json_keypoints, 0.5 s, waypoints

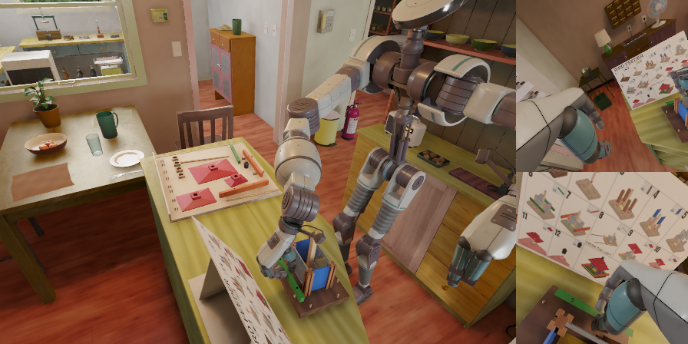R 764 303 60, -29 4 -96, 95 -13 -29, 8, tips 20 25 156, 29 52 143, 8 55 142. L 580 633 347, 0 0 -100, -98 -20 0, 15, tips 21 -33 153, 23 -83 155, 8 -54 93. Base. Camera 1108 766 822, -40 -72 -56, -88 47 2
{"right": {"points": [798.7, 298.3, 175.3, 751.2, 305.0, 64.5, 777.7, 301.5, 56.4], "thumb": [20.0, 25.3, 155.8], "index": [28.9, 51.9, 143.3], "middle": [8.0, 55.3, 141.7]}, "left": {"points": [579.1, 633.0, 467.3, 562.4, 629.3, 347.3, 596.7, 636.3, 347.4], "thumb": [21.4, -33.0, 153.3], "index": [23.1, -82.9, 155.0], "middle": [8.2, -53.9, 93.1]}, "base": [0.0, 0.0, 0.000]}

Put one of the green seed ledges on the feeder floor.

{"right": {"points": [809.0, 297.3, 170.2, 757.4, 303.9, 61.6, 775.9, 301.2, 54.5], "thumb": [21.0, 38.6, 154.3], "index": [29.0, 46.2, 139.9], "middle": [7.3, 52.8, 139.9]}, "left": {"points": [579.1, 632.8, 467.4, 562.7, 629.1, 347.3, 596.5, 636.0, 347.4], "thumb": [21.3, -33.4, 153.3], "index": [22.8, -81.9, 154.9], "middle": [8.1, -54.0, 93.3]}, "base": [-0.1, 0.1, 0.000]}
